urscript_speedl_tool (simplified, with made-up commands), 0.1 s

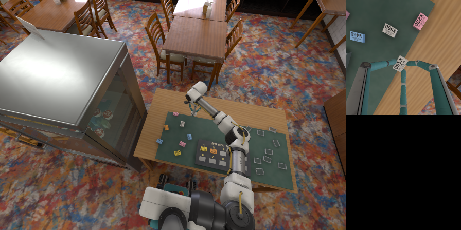R 167 1043 598, 1 100 -1, 25 0 97, 29, tips 0 -30 200, 14 9 200, -14 9 200. Base. Camera 1127, 0 88 48, 100 0 0

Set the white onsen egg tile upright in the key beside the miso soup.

speedl(in_tool([-0.127, -0.122, -0.001, 0.00, 0.00, 0.00]), a=5)
rq_move(234)
set_thumb([0.000, 0.000, 0.000])
set_index([0.000, 0.000, 0.000])
set_middle([0.000, 0.000, 0.000])
set_base([0.000, 0.000, 0.00])
